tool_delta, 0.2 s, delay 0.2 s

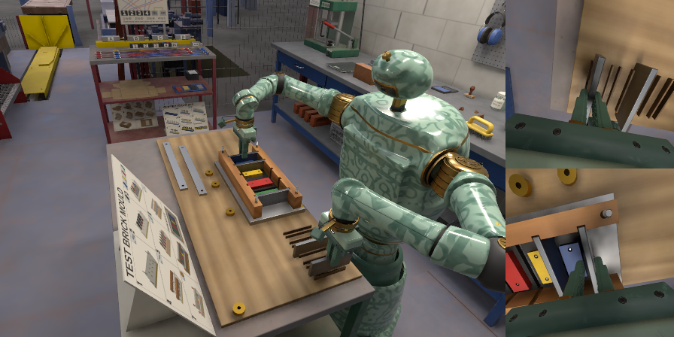R -5 623 1072, 0 100 0, -41 0 91, 19. L 241 638 572, 1 100 0, -38 0 92, 10. Base. Camera 1564, 3 54 84, 100 -5 0

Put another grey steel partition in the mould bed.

R562479468500500447500 L496558436500501500497 B500500500
